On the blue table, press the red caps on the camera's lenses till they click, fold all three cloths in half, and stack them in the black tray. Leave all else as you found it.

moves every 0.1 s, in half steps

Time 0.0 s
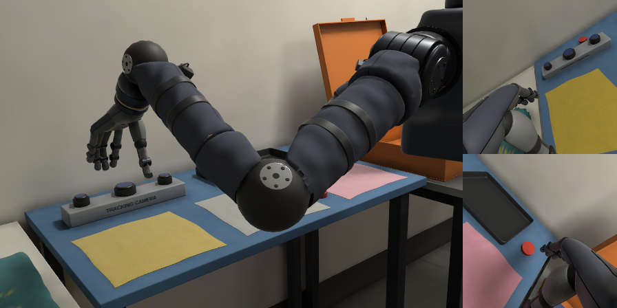C516 R587577604500600500424500566096t515488623i521606624m504606625r487607622l472604602e669577584 L451565458500600500576500435096t515512623i521394624m504394625r487393622l472396602e515557391

hold
R500496500 L500496500
R500484500e500484500 L500482500e500484500
R500466500e501466498 L500466500e500466500
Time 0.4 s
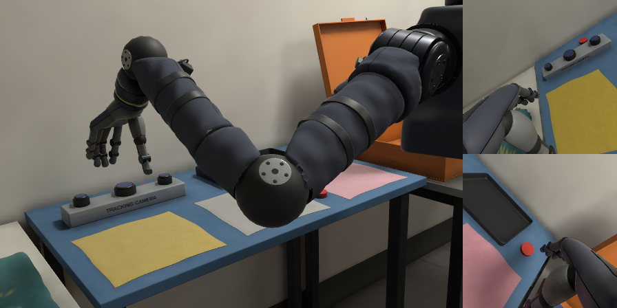C516 R587574604500600500424500566096t515488623i521606624m504606625r487607622l472604602e669576584 L451562458500600500576500435096t515512623i521394624m504394625r487393622l472396602e515556391

R500454500e500456500 L500454500e500456500
R501448498e497454505 L501448498e497452500
R500450500e497456505 L500452500e498454499
R500456500e499458502 L500458500e500458500
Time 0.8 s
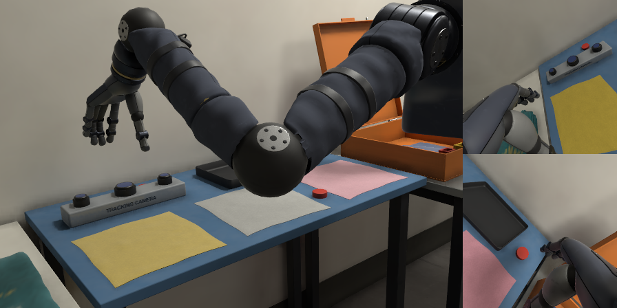C516 R587563604500600500424500566096t515488623i521606624m504606625r487607622l472604602e668566585 L451551458500600500576500435096t515512623i521394624m504394625r487393622l472396602e514545391

R500462500e501460498 L500460500e500460500
R500460500e501460498 L500460500e500460500
R502462501e501460498 L502462501e500460500
R500470500e506464495 L500470500e503466500
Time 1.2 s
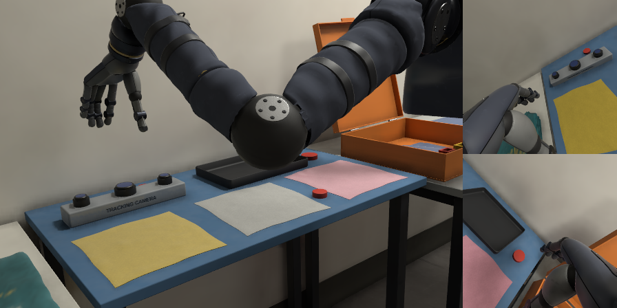C516 R587555604500600500424500566096t515488623i521606624m504606625r487607622l472604602e668557584 L451542458500600500576500435096t515512623i521394624m504394625r487393622l472396602e514536391

R500486500e506478495 L500486500e504480501
hold
L500500500
hold
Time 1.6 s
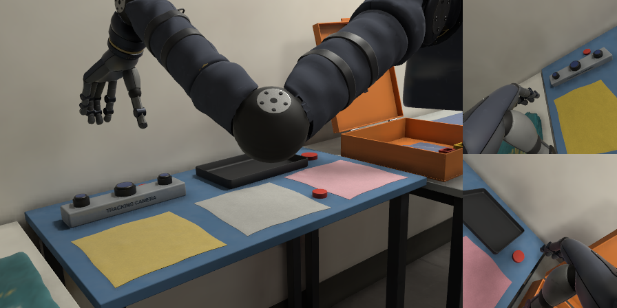C516 R587554604500600500424500566096t515488623i521606624m504606625r487607622l472604602e669554584 L451542458500600500576500435096t515512623i521394624m504394625r487393622l472396602e515534391

hold
hold
B500500503
B500500510
B500500520
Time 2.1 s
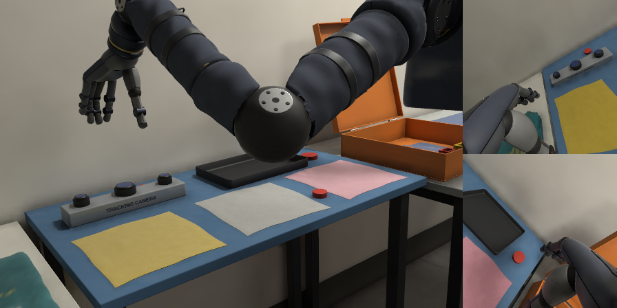C516 R586554604500600500424500565096t515488623i521606624m504606625r487607622l472604602e668554584 L452541456500600500576500435096t515512623i521394624m504394625r487393622l472396602e516534390

L500500497 B500500529
B500500537
R498498499 B500500544
L501500498 B500500551
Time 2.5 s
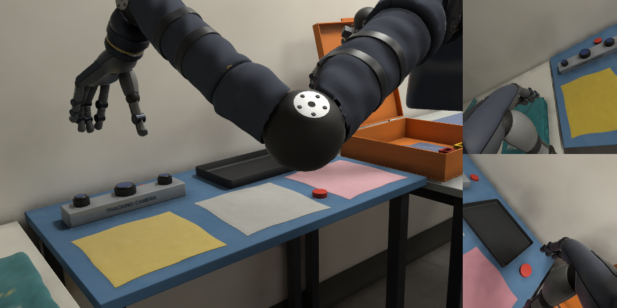C516 R571554599500600500417500556096t515488623i521606624m504606625r487607622l472604602e655554588 L454541437500600500583500444096t515512623i521394624m504394625r487393622l472396602e525534378

R499500499 B500500558
L500498497 B500500564
L500498497 B500500569
B500500573
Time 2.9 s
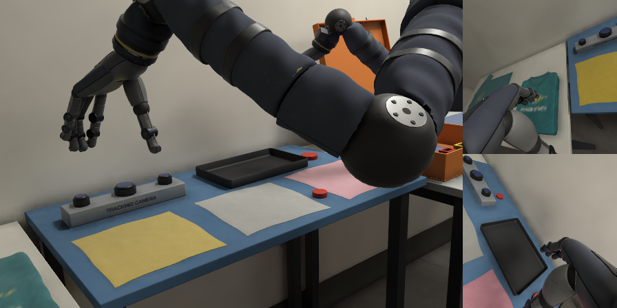C516 R547554587500600500408500539096t515488623i521606624m504606625r487607622l472604602e631554592 L464541405500600500592500461096t515512623i521394624m504394625r487393622l472396602e545534361

L502500499 B500500576
B500500578
B500500580
R499500498 B500500580
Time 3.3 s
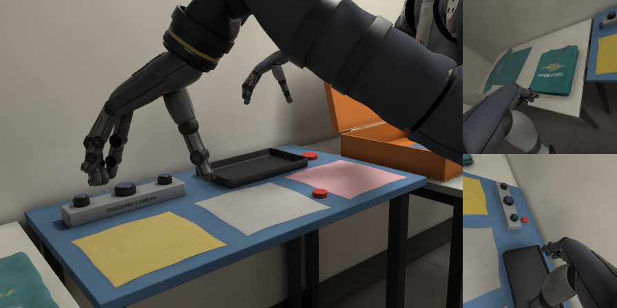C516 R522554565500600500401500516096t515488623i521606624m504606625r487607622l472604602e602554591 L484541369500600500599500484096t515512623i521394624m504394625r487393622l472396602e574534346

B500500580
B500500579
B500500576
B500500572
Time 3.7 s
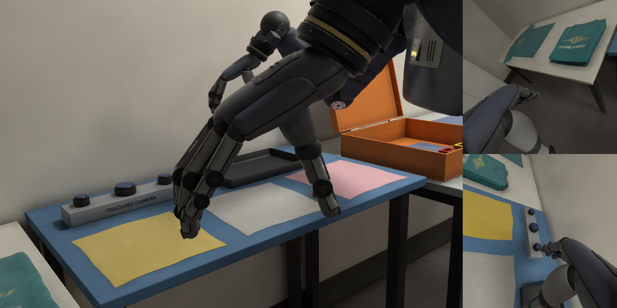C516 R502554538500600500400500491096t515488623i521606624m504606625r487607622l472604602e573554582 L513541338500600500600500509096t515512623i521394624m504394625r487393622l472396602e605534338

B500500568
B500500564
R500498502 B500500558
B500500551
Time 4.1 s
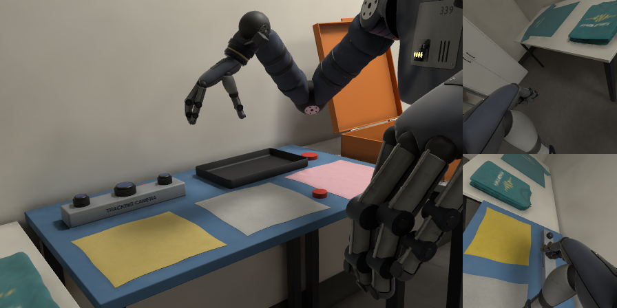C516 R491554512500600500404500472096t515488623i521606624m504606625r487607622l472604602e552554570 L541541319500600500596500528096t515512623i521394624m504394625r487393622l472396602e632534337

R502500502 L498500502 B500500543
B500500535
R500500504 B500500527
B500500519
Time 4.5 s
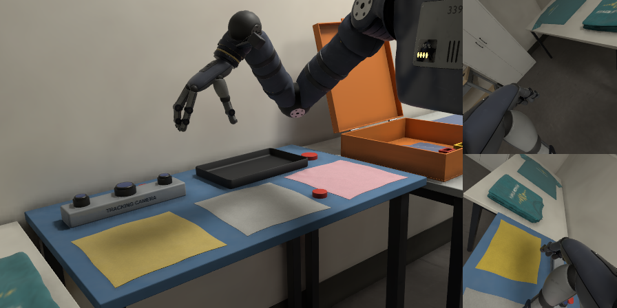C516 R487553497500600500408500461096t515488623i521606624m504606625r487607622l472604602e542554562 L559542311500600500592500539096t515512623i521394624m504394625r487393622l472396602e647534339

L498498502 B500500511
R500500502 B503500504
B514500500
R498502500 B529500499
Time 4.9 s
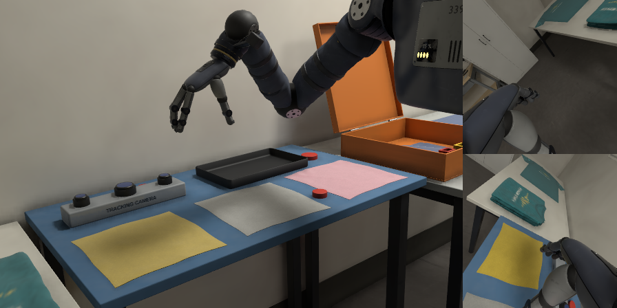C516 R485553494500600500409500459096t515488623i521606624m504606625r487607622l472604602e538554559 L561541309499600500591501541096t515512623i521394624m504394625r487393622l472396602e647534338

B542500500
B550500501
B553500501
B551500501
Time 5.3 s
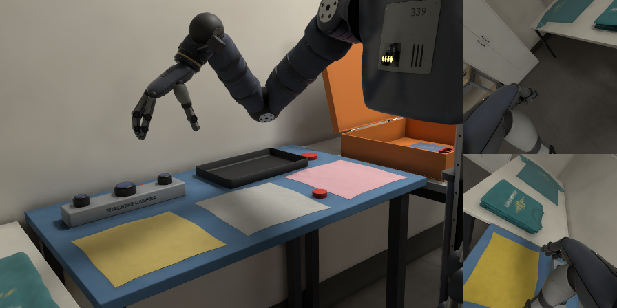C516 R465554485500600500409501459096t515488623i521606624m504606625r487607622l472604602e519554551 L540542300500600500591500541096t515512623i521394624m504394625r487393622l472396602e628534329

B542500501
B529500501
B514500500
B503500496
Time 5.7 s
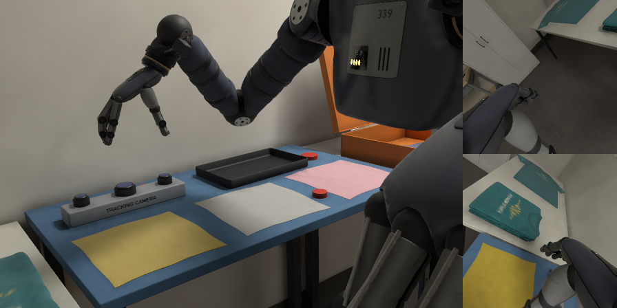C516 R452554479501600501409501459096t515488623i521606624m504606625r487607622l472604602e506554545 L528542294500600500591500541096t515512623i521394624m504394625r487393622l472396602e616534324

B499500489
B499500480
R498502502 L494502501 B500500471
B500500462
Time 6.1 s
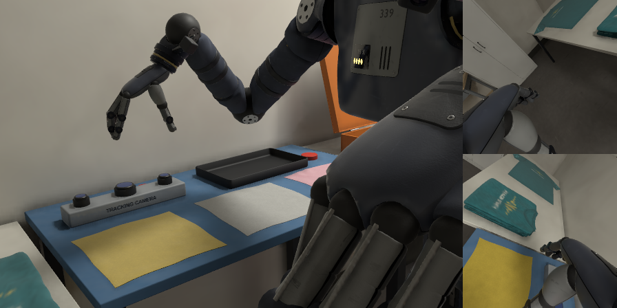C516 R455553487500600500407500464096t515488623i521606624m504606625r487607622l472604602e512554550 L520541298500600500593500536096t515512623i521394624m504394625r487393622l472396602e609534323

R498500502 L496500501 B500500454
R502498504 B500500448
B500500441
B500500435
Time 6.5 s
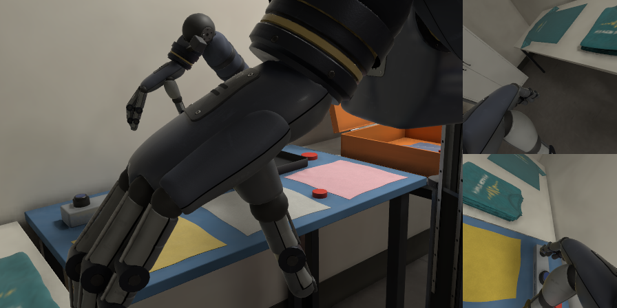C516 R462553508500600500402500479096t515488623i521606624m504606625r487607622l472604602e527554561 L496541311500600500598500521096t515512623i521394624m504394625r487393622l472396602e588534321

L498500502 B500500430
L498500502 B500500427
R502500502 B500500424
B500500421
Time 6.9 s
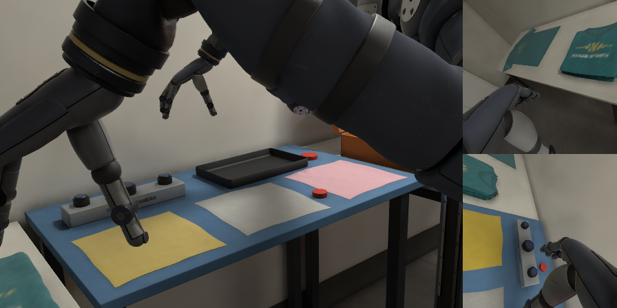C516 R476554536500600500400500502096t515488623i521606624m504606625r487607622l472604602e553554572 L466541336500600500600500498096t515512623i521394624m504394625r487393622l472396602e557534325

B500500420
L498500501 B500500420
B500500421
B500500422
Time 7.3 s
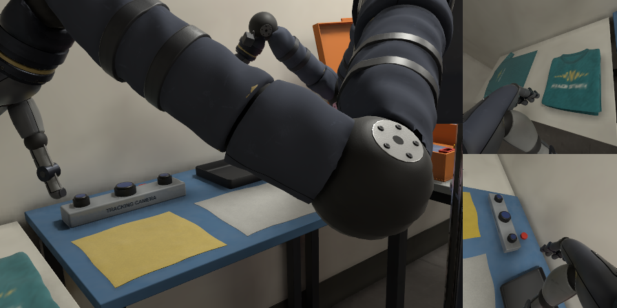C516 R500554561500600500403500526096t515488623i521606624m504606625r487607622l472604602e582554578 L440541370500600500597500474096t515512623i521394624m504394625r487393622l472396602e526534337

B500500426
B500500430
L502500499 B500500435
B500500440
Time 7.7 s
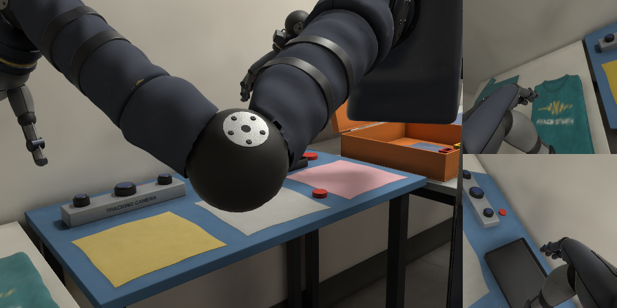C516 R525554578500600500411500547096t515488623i521606624m504606625r487607622l472604602e609554576 L425541405500600500589500454096t515512623i521394624m504394625r487393622l472396602e502534354

L501500499 B500500447
B500500454
R499500499 L500500497 B500500462
L500500497 B500500470
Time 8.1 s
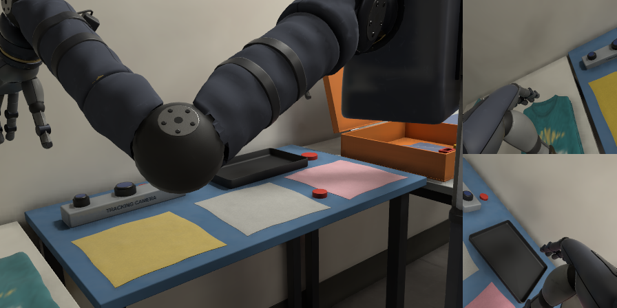C516 R543554586500600500419500559096t515488623i521606624m504606625r487607622l472604602e626554572 L420541429500600500581500441096t515512623i521394624m504394625r487393622l472396602e488534367

L500500497 B500500478
B500500487
R498498499 L500500497
hold
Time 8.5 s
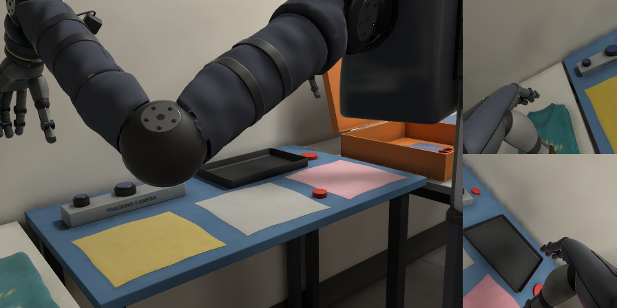C516 R549554588500600500422500563096t515488623i521606624m504606625r487607622l472604602e631554570 L418541437500600500578500437096t515512623i521394624m504394625r487393622l472396602e484534372

R498500499
hold
hold
hold
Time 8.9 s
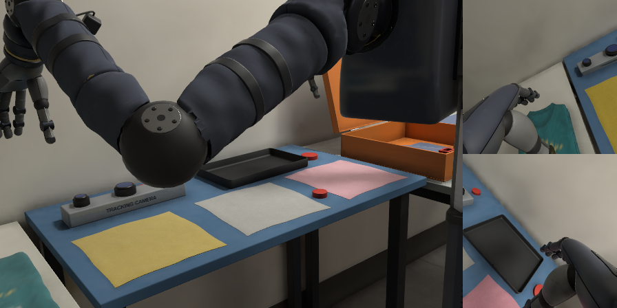C516 R549554588500600500422500562096t515488623i521606624m504606625r487607622l472604602e631554571 L418541436500600500578500438096t515512623i521394624m504394625r487393622l472396602e485534372

E511498
E532493
E551489
E553489
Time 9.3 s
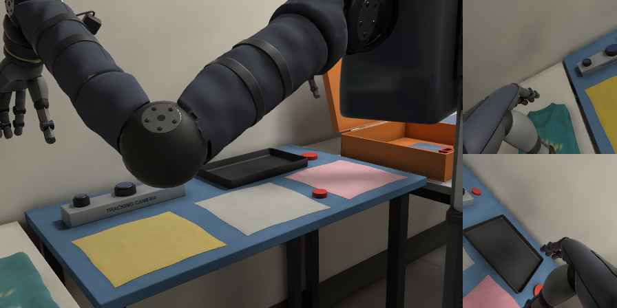C516 R548554588500600500422500562096t515488623i521606624m504606625r487607622l472604602e631554571 L418541436500600500578500438096t515512623i521394624m504394625r487393622l472396602e485534372

E537492
hold
hold
hold
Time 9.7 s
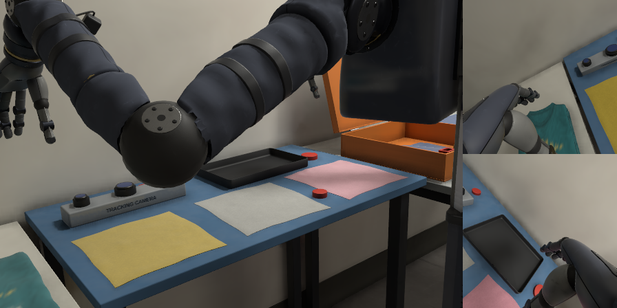C516 R548554588500600500422500562096t515488623i521606624m504606625r487607622l472604602e631554571 L418541436500600500578500438096t515512623i521394624m504394625r487393622l472396602e485534372

hold
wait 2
L516504510500502500500t500495501i500504501m500505500r500505500l500503502
L532510523500504500500t500489501i500512501m500512500r500512500l500509505
L550516537500506500500t500488501i500513501m500512500r500512500
